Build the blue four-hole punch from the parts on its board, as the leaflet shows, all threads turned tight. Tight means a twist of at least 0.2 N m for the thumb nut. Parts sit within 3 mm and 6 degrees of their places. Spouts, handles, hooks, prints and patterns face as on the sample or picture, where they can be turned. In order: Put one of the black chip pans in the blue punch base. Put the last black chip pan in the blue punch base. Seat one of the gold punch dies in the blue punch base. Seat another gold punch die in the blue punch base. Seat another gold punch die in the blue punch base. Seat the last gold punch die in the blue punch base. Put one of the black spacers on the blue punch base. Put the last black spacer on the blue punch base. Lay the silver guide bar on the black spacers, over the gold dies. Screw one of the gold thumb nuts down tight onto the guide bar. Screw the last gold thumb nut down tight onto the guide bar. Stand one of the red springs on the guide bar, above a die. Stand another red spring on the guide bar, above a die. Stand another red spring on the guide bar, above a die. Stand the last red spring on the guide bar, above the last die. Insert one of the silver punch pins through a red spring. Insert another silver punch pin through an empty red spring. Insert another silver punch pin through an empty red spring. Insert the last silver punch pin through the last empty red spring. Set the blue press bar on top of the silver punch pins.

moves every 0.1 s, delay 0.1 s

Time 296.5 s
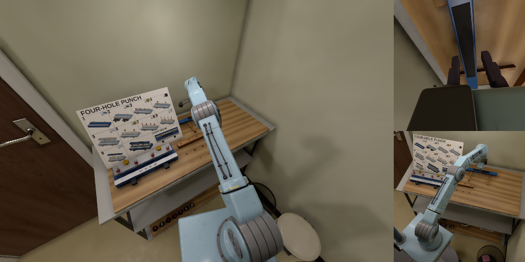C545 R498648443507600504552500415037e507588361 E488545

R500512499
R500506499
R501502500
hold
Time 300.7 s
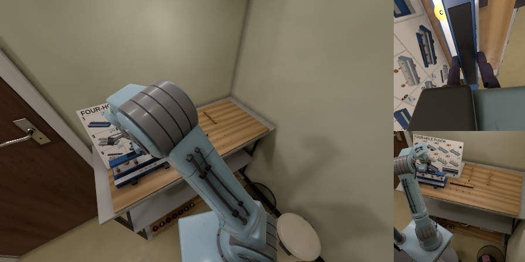C545 R439625348508600504552500415030e484536294 E488545

R499509499
hold
hold
hold
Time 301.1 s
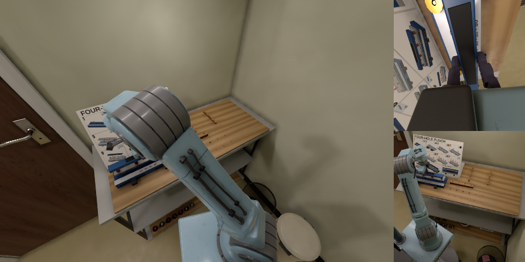C545 R437629347507600504552500415030e481538294 E488545

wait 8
R498501503
R495503507
R495506507
R497508504
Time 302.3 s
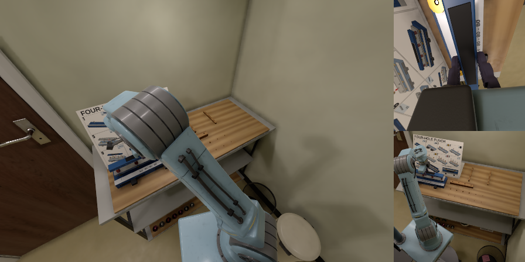C545 R436630348507600504552500415030e480539295 E488545

R499507501
R500506500
R500505500
R500504500
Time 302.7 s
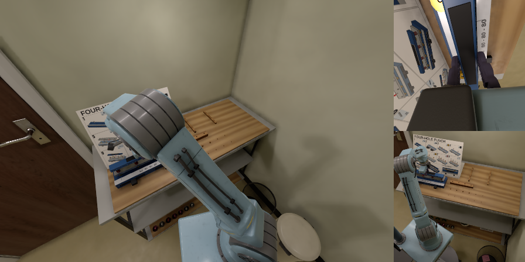C545 R435634349507600504552500415030e478541297 E488545

hold
hold
R501502500500500500510
R501502500500500500508
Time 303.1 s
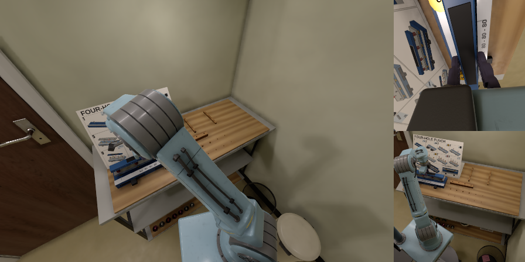C545 R435634349507600504552500415030e478541297 E488545

hold
hold
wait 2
R499499501
R498497501
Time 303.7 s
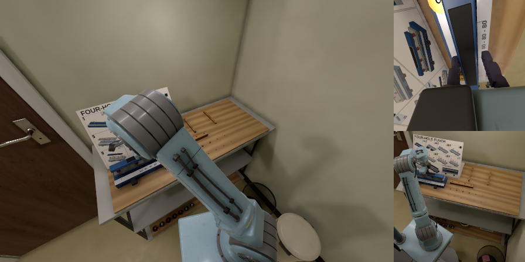C545 R435635349507600504552500415038e478541297 E488545

R499491501
R501484501
R509473501
R518464502500500500534
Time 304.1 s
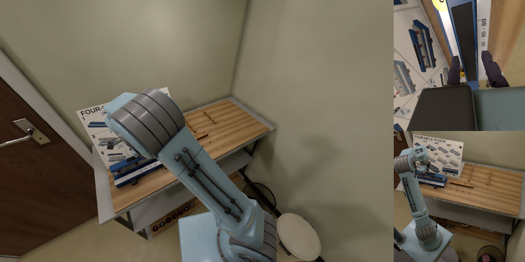C545 R435631350507600504552500415038e479540297 E488545

R532467504
R543476505
R548480505
R547481505
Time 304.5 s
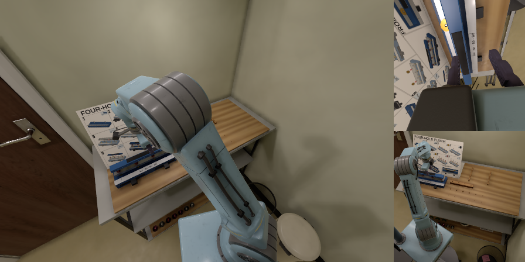C545 R448618351507600504552500415056e492532294 E488545

R540484505
R532487503
R522491502
R513495502
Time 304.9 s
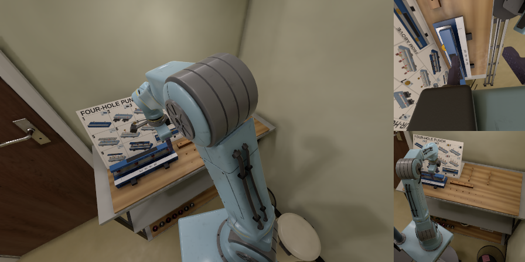C545 R467610353507600504552500415072e506525291 E488545

R506498501
hold
hold
hold
